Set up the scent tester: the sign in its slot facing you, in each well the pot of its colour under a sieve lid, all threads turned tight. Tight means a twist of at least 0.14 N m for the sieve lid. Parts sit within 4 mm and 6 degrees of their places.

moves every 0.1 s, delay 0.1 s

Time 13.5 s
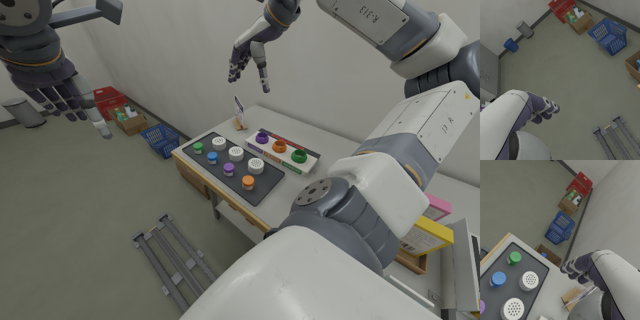C545 R507538361500600500426500567096t515488623i521606624m504606625r487607622l472604602e597526324 L428544321500600500574500433096t515512623i521394624m504394625r487393622l472396602e399518239 E451544

hold
R500498500 L500498500
R500493500e500493500 L500493500e500493500
R500487500e500486500 L500486500e500486500
R500480500e500480500 L500480500e500480500
R500475500e499476499 L500475500e501477500
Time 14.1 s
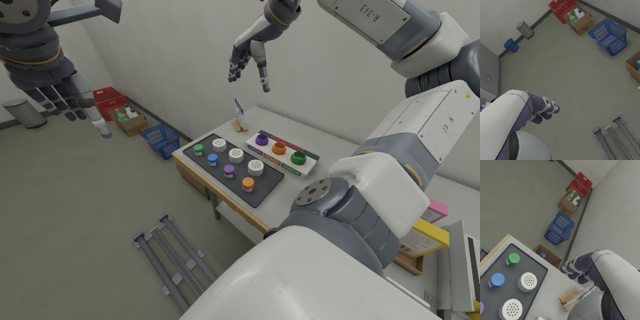C545 R507537361500600500426500567096t515488623i521606624m504606625r487607622l472604602e597526323 L428543321500600500574500433096t515512623i521394624m504394625r487393622l472396602e400519239 E451544

R500473500e499475499 L500473500e502476500
R500476500e499477499 L500475500e501477500
R500480500e500480500 L500480500e500480500
R500480500e500480500 L500481500e499480500
R500479500e500479500 L500480500e499479500
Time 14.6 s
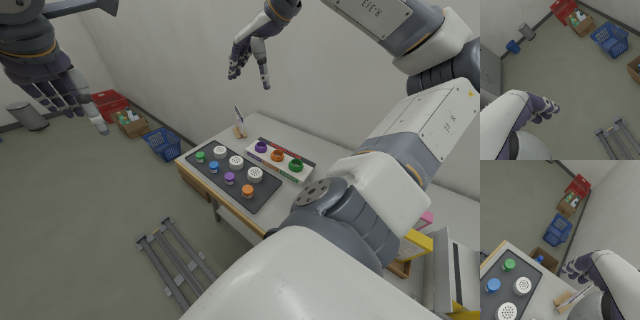C545 R507536361500600500426500567096t515488623i521606624m504606625r487607622l472604602e596525323 L428542321500600500574500433096t515512623i521394624m504394625r487393622l472396602e400519239 E451544

R500478500e500478500 L500479500e500478500
R500479500e500479500 L500479500e500479500
R500480500e500480500 L500479500e500479500
R500480500e500480500 L500480500e500480500
R500480500e500480500 L500480500e500480500
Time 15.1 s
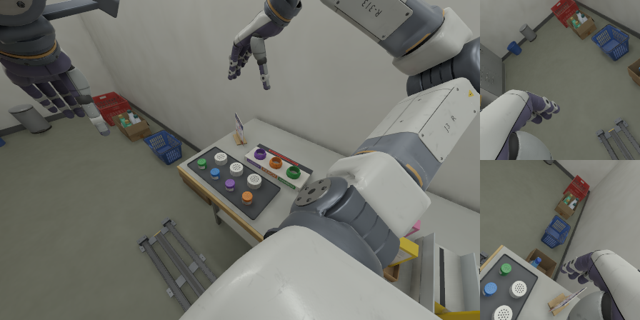C545 R507536361500600500426500567096t515488623i521606624m504606625r487607622l472604602e596525323 L428542321500600500574500433096t515512623i521394624m504394625r487393622l472396602e400518239 E451544

R500480500e500480500 L500480500e500480500
R500481500e500480501 L500481500e499480500
R500483500e501482502 L500483500e498480500
R500488500e501487502 L500488500e498485500
R500495500
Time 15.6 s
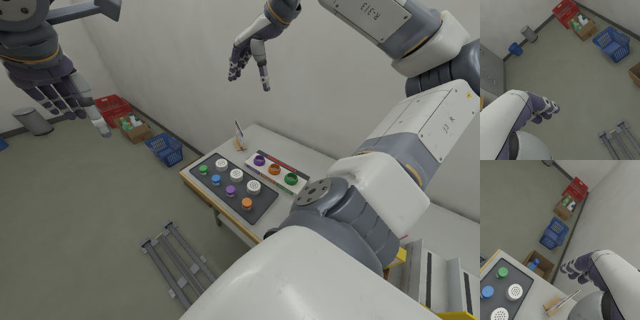C545 R507538361500600500426500567096t515488623i521606624m504606625r487607622l472604602e597526324 L428544321500600500574500433096t515512623i521394624m504394625r487393622l472396602e399519239 E451544

hold
hold
hold
hold
hold
B502500496
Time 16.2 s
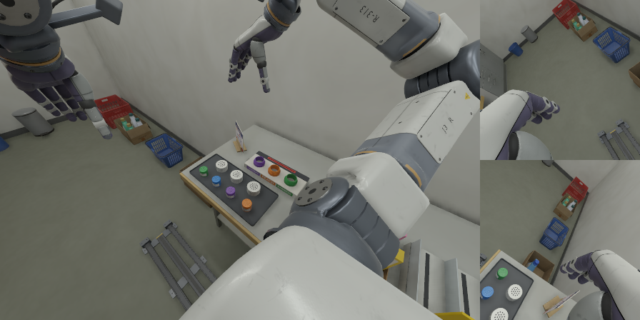C545 R507538361500600500426500567096t515488623i521606624m504606625r487607622l472604602e597526324 L428544321500600500574500433096t515512623i521394624m504394625r487393622l472396602e399518239 E451544

B506500490
B510500482
B514500475
B519501468
B524501461
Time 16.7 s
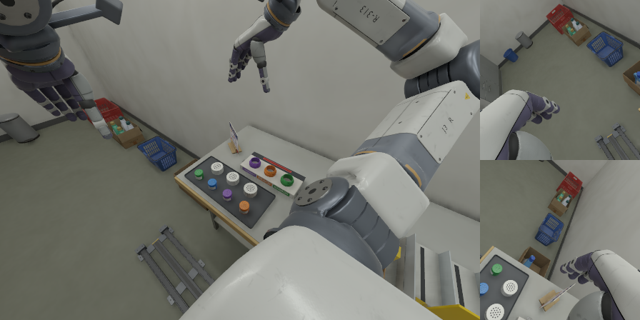C545 R507538361500600500426500567096t515488623i521606624m504606625r487607622l472604602e596526324 L428544321500600500574500433096t515512623i521394624m504394625r487393622l472396602e399518239 E451544

B528502454
B532504448
B536505442
B541507437
B545510432
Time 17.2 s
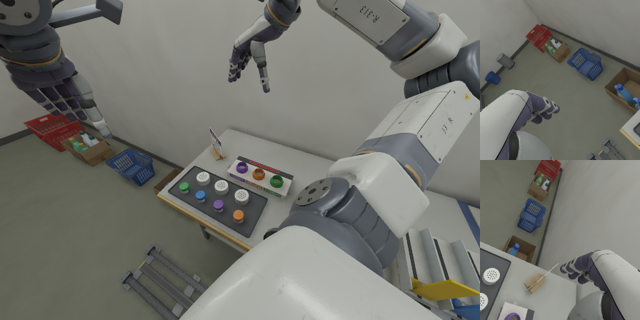C545 R507538361500600500426500567096t515488623i521606624m504606625r487607622l472604602e596526324 L428543321500600500574500433096t515512623i521394624m504394625r487393622l472396602e399518240 E451544

B548513428
B550517423
B552521420
B554525418
B554529417
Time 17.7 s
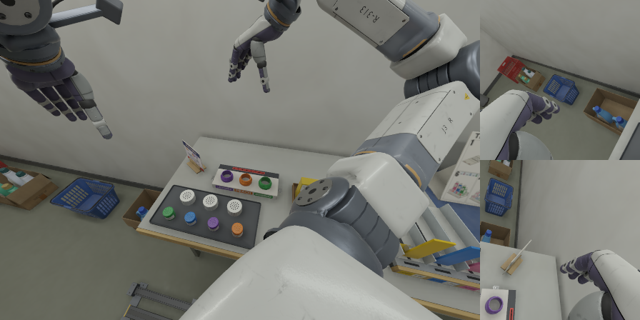C545 R507538361499600500426500567096t515488623i521606624m504606625r487607622l472604602e596526324 L428544321500600500574500433096t515512623i521394624m504394625r487393622l472396602e399518239 E451544

R499500500 B553533415
L499500500 B550536415
B548540414
B545543415
B542544417
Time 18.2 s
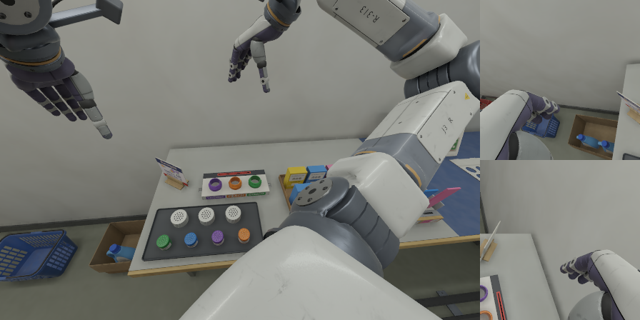C545 R507538361500600500426500567096t515488623i521606624m504606625r487607622l472604602e597526323 L428544321500600500574500433096t515512623i521394624m504394625r487393622l472396602e400518239 E451544

B538545419
B532544422
B528543425
B524542429
B519540433
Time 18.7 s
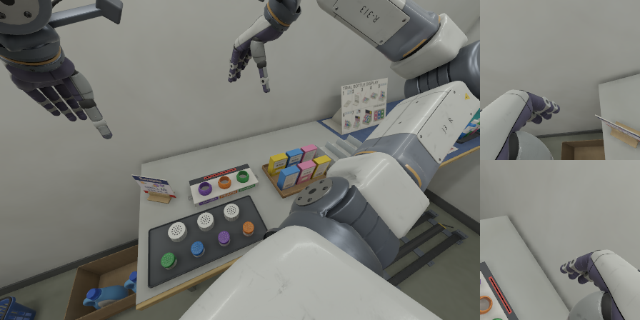C545 R507538361500600500426500567096t515488623i521606624m504606625r487607622l472604602e596526327 L428544321500600500574500433096t515512623i521394624m504394625r487393622l472396602e401518238 E451544

B516537437
B513533443
B509530449
B507526455
B506522462
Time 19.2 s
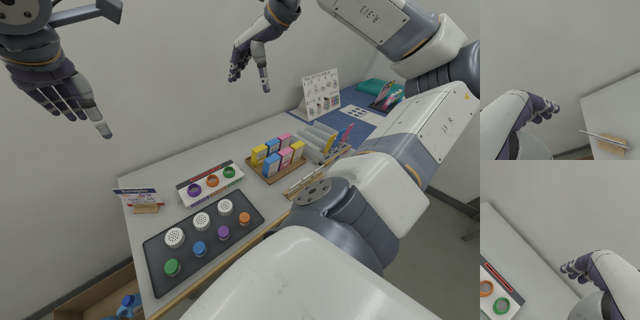C545 R507538361500600500426500567096t515488623i521606624m504606625r487607622l472604602e597526324 L428544321500600500574500433096t515512623i521394624m504394625r487393622l472396602e400518239 E451544

B503517469
B502513476
B502509483
B501505491
hold
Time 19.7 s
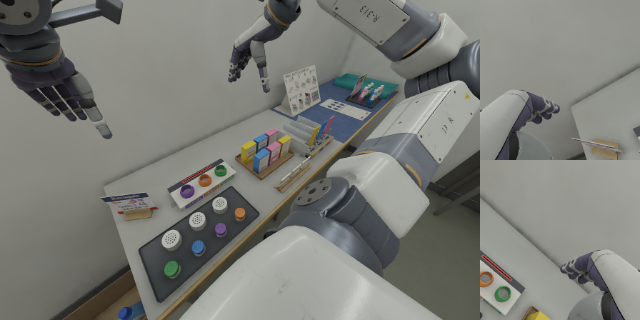C545 R507538361500600500426500567096t515488623i521606624m504606625r487607622l472604602e597526324 L428544321500600500574500433096t515512623i521394624m504394625r487393622l472396602e400518239 E451544

hold
hold
hold
hold
E501501
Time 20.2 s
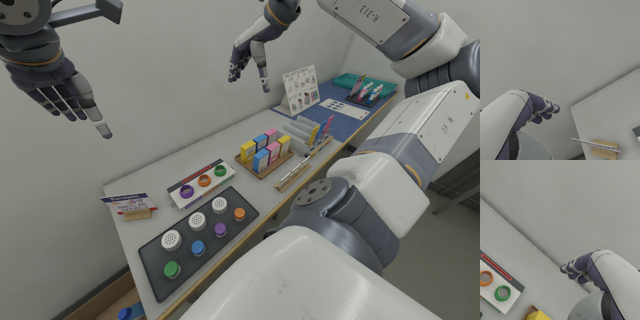C545 R507538361500600500426500567096t515488623i521606624m504606625r487607622l472604602e597526324 L428544321500600500574500433096t515512623i521394624m504394625r487393622l472396602e399518239 E451544

E517509
E544525
E571540
E583547
E572541
